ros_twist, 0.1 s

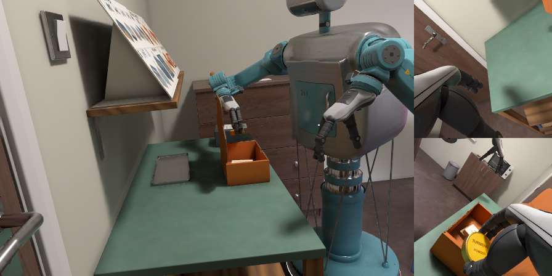R 409 -123 881, -3 21 -98, 27 94 19, 49, tips 16 13 125, 21 77 125, 4 77 125. L 419 382 942, 0 0 -100, -100 0 0, 96, tips 15 12 123, 21 -106 124, 4 -106 125. Base. Camera 959 908 1205, -37 -89 -28, -91 41 -9

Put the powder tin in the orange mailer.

right_twist: {linear: {x: 0.080, y: 0.197, z: -0.024}, angular: {x: -0.42, y: -0.06, z: -0.48}}
right_gripper: {position: 0.035}
right_thumb: {thumb_x: 0.000, thumb_y: 0.000, thumb_z: 0.000}
right_index: {index_x: 0.000, index_y: 0.000, index_z: 0.000}
right_middle: {middle_x: 0.000, middle_y: 0.000, middle_z: 0.000}
left_twist: {linear: {x: 0.000, y: 0.000, z: 0.000}, angular: {x: 0.00, y: 0.00, z: 0.00}}
left_gripper: {position: 0.096}
left_thumb: {thumb_x: 0.000, thumb_y: 0.000, thumb_z: 0.000}
left_index: {index_x: 0.000, index_y: 0.000, index_z: 0.000}
left_middle: {middle_x: 0.000, middle_y: 0.000, middle_z: 0.000}
cmd_vel: {linear: {x: 0.000, y: 0.000}, angular: {z: 0.00}}
